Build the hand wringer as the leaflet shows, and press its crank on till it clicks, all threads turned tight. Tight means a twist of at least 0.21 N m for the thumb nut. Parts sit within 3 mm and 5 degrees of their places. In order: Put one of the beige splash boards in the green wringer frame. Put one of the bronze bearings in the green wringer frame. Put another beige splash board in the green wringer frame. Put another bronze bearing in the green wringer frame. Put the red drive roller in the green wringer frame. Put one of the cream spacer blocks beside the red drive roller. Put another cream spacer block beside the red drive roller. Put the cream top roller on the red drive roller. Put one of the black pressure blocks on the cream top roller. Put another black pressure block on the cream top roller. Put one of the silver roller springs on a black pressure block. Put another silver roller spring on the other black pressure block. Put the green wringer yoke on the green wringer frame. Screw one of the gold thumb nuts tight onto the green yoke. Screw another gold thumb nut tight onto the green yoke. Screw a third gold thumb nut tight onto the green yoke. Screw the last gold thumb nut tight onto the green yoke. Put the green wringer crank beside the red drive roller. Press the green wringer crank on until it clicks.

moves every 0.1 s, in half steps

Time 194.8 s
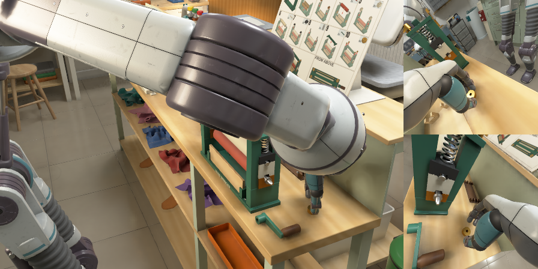C528 R566664456501600499519500598041t521527653i533588654m509589654e508546357 L498671576500600501493499600019t521462653i534423655m509424654e403572630

R499498498 L501498497
hold
hold
hold
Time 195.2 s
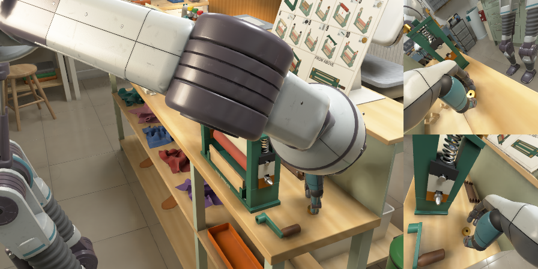C528 R566664456501600499519500598041t521527653i533588654m509589654e508546357 L498671576500600501493499600019t521462653i534423655m509424654e403571630

R500510500 L499468498
R500518500t500502500i500499500m500499500 L500434493e492466514
R498522501i500499500 L500400477500502500500e492452518
R500520500502500499500t500506499i500498499m500498499 L495388456e497450515
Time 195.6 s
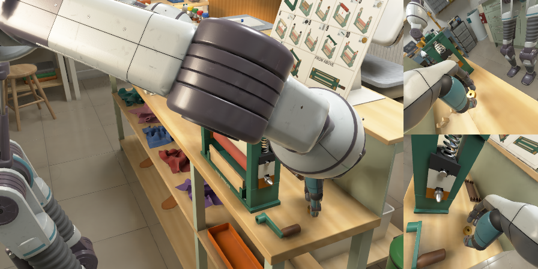C528 R566667456501600499519500598038t521529653i533587654m509588654e508548358 L498656572501600501494499600019t521462653i534423655m509424654e402566632

R497520499t500502500i500498500m501498500 L493378448500504500500e499452514
R499514498t500505500i500495500m501495500 L495372445500506500500e506452510
R500510500t500506501i500492501m500492501 L495374440498510501500e517456506
Rt500509500i500491500m500490500 L497378435499516503500e531458501
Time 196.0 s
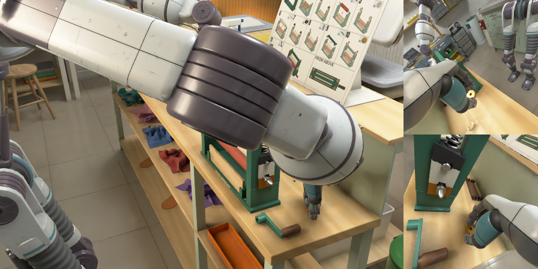C528 R566670456501600500519500598025t522535653i533580655m509581655e508550358 L497630561501600501499499600019t521462653i534423655m509424654e403556635

Rt500503500i500499500m500499500 L499384427499526503500e549464492
Rt500507498i500498499m500498499 L502392416499530503500e564468483
Rt501510497i499496499m499497498 L502418401499524503500e572476476
L504448396499512503500e570486473
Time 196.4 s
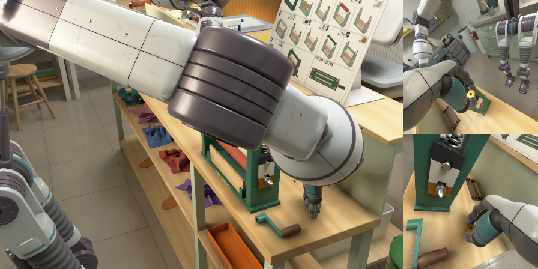C528 R566670456501600500519500598019t522540652i533579654m509579654e508550358 L497611543500600501516499599019t521462653i534423655m509424654e414549632

Ri499495498m500495498 L503486417
R500498500 L501510451
Ri500495499 L500516479
Rt500507498m500496499 L499508494
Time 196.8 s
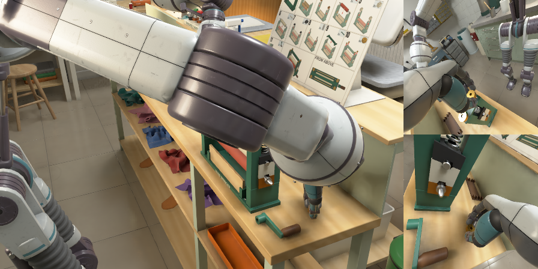C528 R566670456501600500519500598018t522540652i534578654m509578654e508550358 L498612533499600501516499599019t521462653i534423655m509424654e422550629

hold
hold
hold
hold
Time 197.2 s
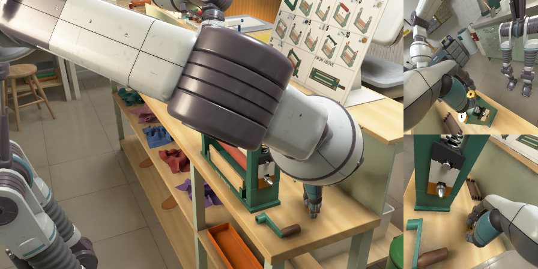C528 R566670456501600500519500598018t522539652i534578654m509578654e508550358 L498612533500600501516499599019t521462653i534423655m509424654e422550629

hold
R499502498
hold
hold
hold
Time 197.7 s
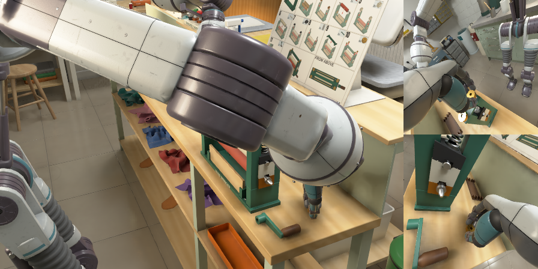C528 R566670456501600500519500598018t522539652i534577654m509578654e508550358 L498612533500600501516499599019t521462653i534423655m509424654e422550629

R498474501500498500500 L500508500
R499442503500496500500 L502516499
R501408509500486500500e494458482 L500518500498500501500
R500392516500474500500e497458488 L500514500
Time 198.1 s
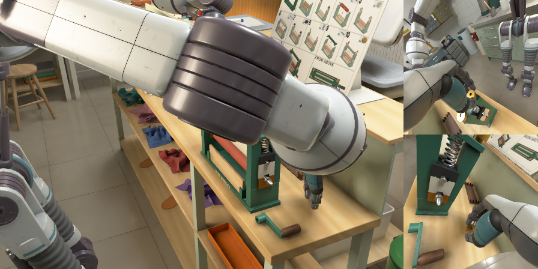C528 R566660456501600500515500599018t522539652i534577654m509578654e507546355 L498614533499600500516500599019t521462653i534423655m509424654e422552629

R499380522501466502500e499462494
R500376523501464502500e502466499 L500504500
R500372523501462502500e506464503
R494374522499460503500e511466510
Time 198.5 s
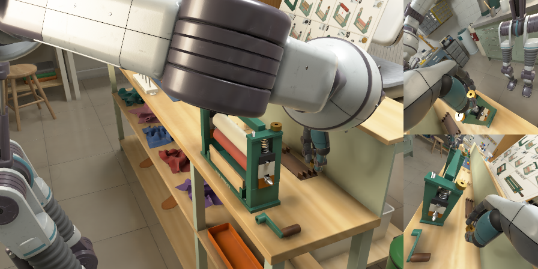C528 R566635461502600501491499600018t522539652i534577654m509578654e507538354 L498616533499600500516500599019t521463653i534423655m509424654e421552628

R493374523501458502500e514466515
R485374522500454500500e513464518
R455404515500448500500e511474515
R424430510501442502500e506482506
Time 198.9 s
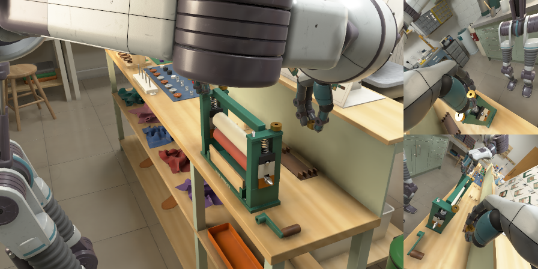C528 R561612465502600502460499592018t522539652i534577654m509578654e509531356 L498615533499600500516500599019t521463653i534423655m509424654e421552628

R397466498499442503500e497492495
R384488492499444503500e491498489
R382502488501446502500e489500485
R392508489501452502500e492504491
